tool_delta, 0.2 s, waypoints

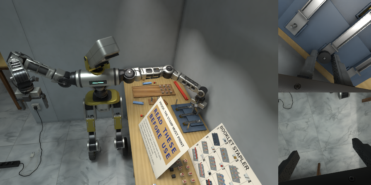R -562 685 700, 0 100 0, 99 0 16, 110. L 483 955 963, 0 100 0, -70 0 72, 31. Base. Camera 1009, 2 63 78, 100 -4 0

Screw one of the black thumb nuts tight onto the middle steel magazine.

L500500501500500493493 B500500500
